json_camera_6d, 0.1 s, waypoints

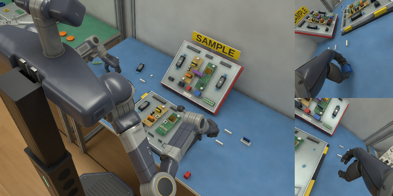R 257 173 1247, -1 69 73, 80 -43 42, 28, tips 15 25 124, 24 68 125, 6 69 125, -10 41 66, -21 39 59. L -213 -147 1691, -1 69 73, -96 -20 18, 22, tips 15 -27 124, 24 -63 126, 6 -65 125, -9 -41 57, -21 -40 52. Base. Camera 1978, 1 -68 -73
{"right": {"position": [0.257, 0.173, 1.247], "rotation": [-0.602, -0.583, 0.546, 0.799, -0.434, 0.417], "gripper": 0.028, "thumb": [0.015, 0.025, 0.124], "index": [0.024, 0.068, 0.125], "middle": [0.006, 0.069, 0.125], "ring": [-0.010, 0.041, 0.066], "little": [-0.021, 0.039, 0.059]}, "left": {"position": [-0.213, -0.147, 1.691], "rotation": [-0.274, 0.699, -0.661, -0.962, -0.203, 0.184], "gripper": 0.022, "thumb": [0.015, -0.027, 0.124], "index": [0.024, -0.063, 0.126], "middle": [0.006, -0.065, 0.125], "ring": [-0.009, -0.041, 0.057], "little": [-0.021, -0.040, 0.052]}, "base": [0.000, 0.000, 0.000]}

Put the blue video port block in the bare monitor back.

{"right": {"position": [0.257, 0.173, 1.247], "rotation": [-0.602, -0.583, 0.546, 0.799, -0.434, 0.417], "gripper": 0.028, "thumb": [0.015, 0.025, 0.124], "index": [0.024, 0.068, 0.125], "middle": [0.006, 0.069, 0.125], "ring": [-0.010, 0.041, 0.065], "little": [-0.021, 0.039, 0.059]}, "left": {"position": [-0.203, -0.174, 1.635], "rotation": [-0.272, 0.699, -0.661, -0.962, -0.203, 0.181], "gripper": 0.008, "thumb": [0.017, -0.046, 0.119], "index": [0.023, -0.055, 0.123], "middle": [0.005, -0.056, 0.122], "ring": [-0.010, -0.040, 0.057], "little": [-0.021, -0.040, 0.052]}, "base": [0.001, 0.000, 0.001]}
